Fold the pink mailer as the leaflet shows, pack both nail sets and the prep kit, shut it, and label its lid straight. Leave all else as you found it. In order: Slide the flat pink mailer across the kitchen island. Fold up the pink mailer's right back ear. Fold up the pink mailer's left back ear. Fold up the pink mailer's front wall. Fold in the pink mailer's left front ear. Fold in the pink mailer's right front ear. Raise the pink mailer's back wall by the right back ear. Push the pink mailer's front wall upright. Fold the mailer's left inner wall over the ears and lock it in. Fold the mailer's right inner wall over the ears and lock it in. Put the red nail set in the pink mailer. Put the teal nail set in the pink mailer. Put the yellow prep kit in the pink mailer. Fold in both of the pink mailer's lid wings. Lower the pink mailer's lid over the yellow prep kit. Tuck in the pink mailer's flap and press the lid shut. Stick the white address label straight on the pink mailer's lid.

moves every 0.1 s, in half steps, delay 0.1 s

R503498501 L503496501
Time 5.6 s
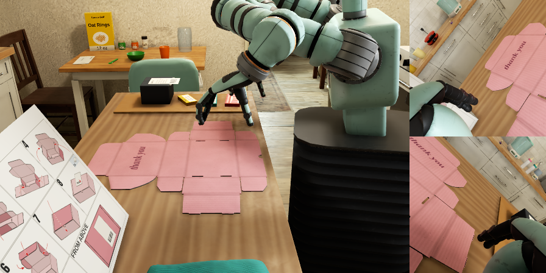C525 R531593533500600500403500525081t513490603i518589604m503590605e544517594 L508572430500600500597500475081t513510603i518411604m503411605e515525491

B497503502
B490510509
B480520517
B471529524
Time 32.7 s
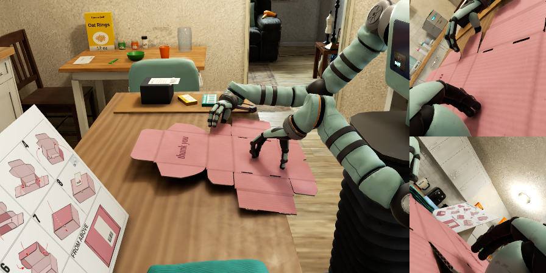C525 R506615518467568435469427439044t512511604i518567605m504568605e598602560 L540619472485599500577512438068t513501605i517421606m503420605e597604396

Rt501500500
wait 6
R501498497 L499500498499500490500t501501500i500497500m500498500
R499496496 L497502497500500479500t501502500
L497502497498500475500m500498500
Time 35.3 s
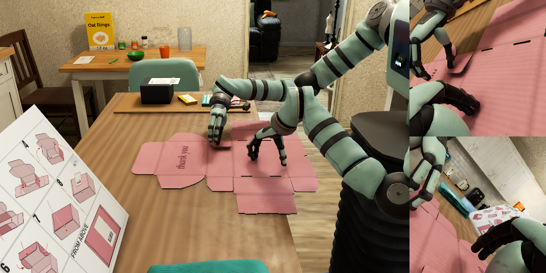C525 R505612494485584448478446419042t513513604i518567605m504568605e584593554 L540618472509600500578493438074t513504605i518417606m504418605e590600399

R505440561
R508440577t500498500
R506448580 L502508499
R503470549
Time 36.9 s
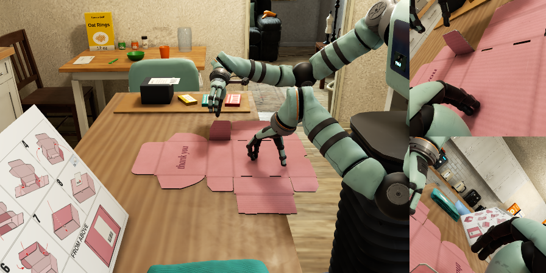C525 R506599512485584447478445419044t512511605i518567605m504568605e585589566 L540619472509600500578493438074t513504605i518417606m503418605e590600399

R553490489 L480450469503510503500t500491501i500505501m500504501
R565488488 L463452457509518508500t500479501i500513501m500509500
R567488487 L450472449512526511500t500475500i500516501m500509500
R563490486499500498500 L443480447515530514500t500504499i500498499m500503500
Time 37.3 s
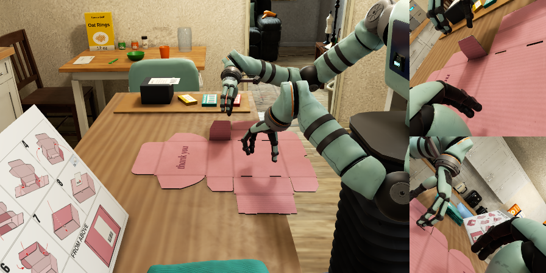C525 R517598510485584448478446419044t512511605i518567605m504568605e592593570 L533611465505600503571499430054t513491606i517426607m503423605e587597394

R556494484503504497500t500499500i500502500m500502500 L441482445516528516500t500508498i500496498m500502500e502490474
R545500484506510494500 L438484442516528516500i500496499e500490481
R534508483510516491500t500498500i500502500m500502500 L440486442516528516500t500501499i500501499m500504500e493486485
R527512479515522489500t500497500i500502500m500502500e517508501 L440484443514528517500i500501500m500501500e485482492
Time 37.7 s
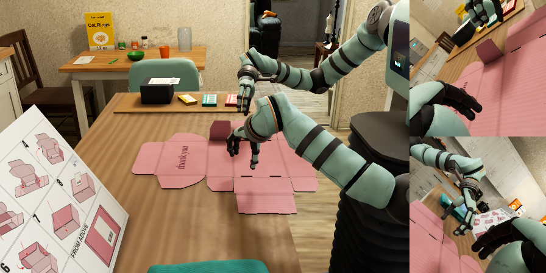C525 R528598507485587453469451419047t512510605i518569605m504569605e602597575 L518607451495598517551517415055t513494604i518426605m503427605e587592386

R522516476517526486500i500502500m500502500e510508497 L443486445514528517500t500490500i500506500m500503500e481482500
R520516477517526486500t500497500i500503500m500503500e503504495 L458492454519520515500t500497500i500502500e491494505
R519518475519526486500 L475498468526512515500t500496500i500502500
R521516474519528486500t500496500i500503500m500503500 L490502480528506514500t500490499i500507500m500505500
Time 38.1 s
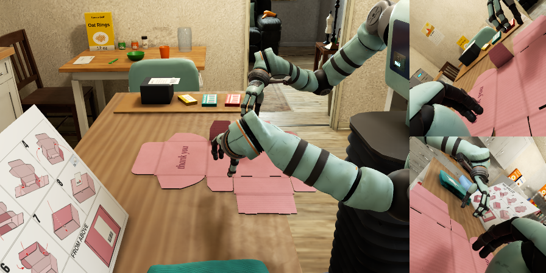C525 R532602502486593467451464421052t512507605i518572605m504572605e603598574 L508606442489595530535532412047t513489604i517429605m503430605e585590386

R519514475517528486500 L498504486530500514500t500501500i500503500m500502500
R519514473517526488500t501496500i500504500m500504500 L500506487531498513500
R519516473519526488500 L498508488533500513500
R519516473519528486500t500497500i500504500m500504500 L499510490533500513500
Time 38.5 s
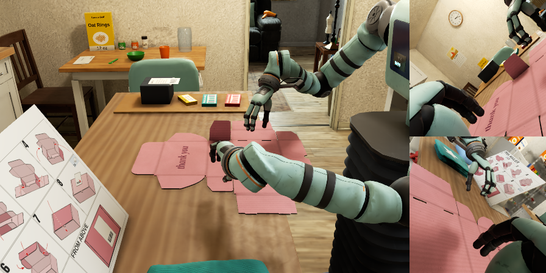C525 R537607496491598485430483430060t513503605i518576605m504576605e600599569 L506607439479581555529558424044t513488604i517432605m503432605e591597390

R516516472517528486500t500497500 L499514492531500513500
R514518472515526487500t500497500i500503500m500503500 L499526498522500510500
R514522477513522489500 L500536506512500505500
R510536486510514493500 L501528510
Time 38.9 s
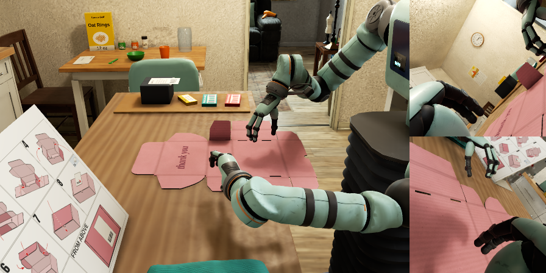C525 R539611492498600496418496443066t513500605i518579605m504579605e597600563 L506611439474569567524572435045t513489604i518432605m503432605e592600394

R506546494506506498500t500499500 L501516508
R506534498502502506500
R506514500500500513500 L503498501
R507506502500500515500
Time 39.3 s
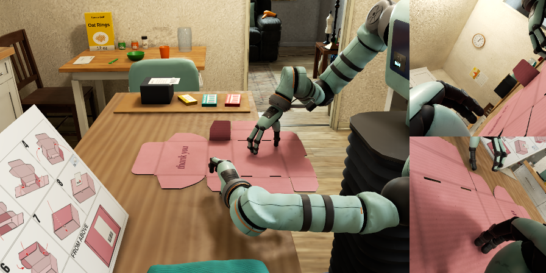C525 R540619490497600501415497447068t513499605i518579605m504579605e599603559 L505615440474568568524573436045t513489604i518432605m503432605e592601397

R504504501501500516500
R504504501500500515500
R504506501501500510500 L501498504
R503506501500500506500 L497498516
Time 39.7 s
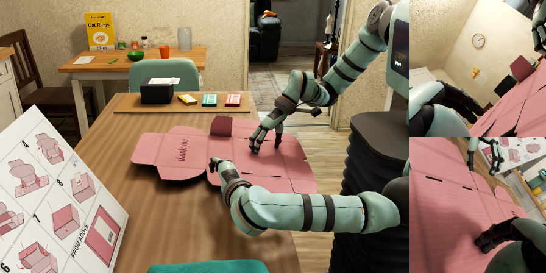C525 R541619490486599501416489447068t512499605i518579605m503580605e603604561 L506615440474569568524573436045t513489604i518432605m503432605e592601397

Rt501501500 L493498530
L492498540
L492496540
L495496525
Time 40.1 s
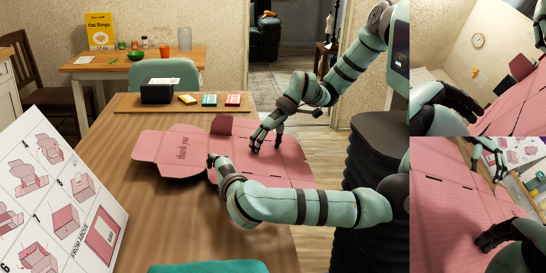C525 R541619490484599501416487447068t512499604i518579605m503580605e603605561 L504615446474569568524573436045t513489604i518432605m503432605e591601400

R501506502
Lt500499500
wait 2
Lt500498500
L501496504
hold
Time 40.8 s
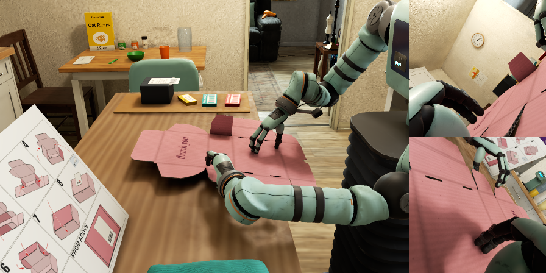C525 R541619490484599501416487447069t512498604i518579605m503580605e603605561 L503615448474569568524573436045t513490604i518432605m503432605e590601401

Rt501502501m500501501 L501498504
hold
hold
Rt502502500
R501498502
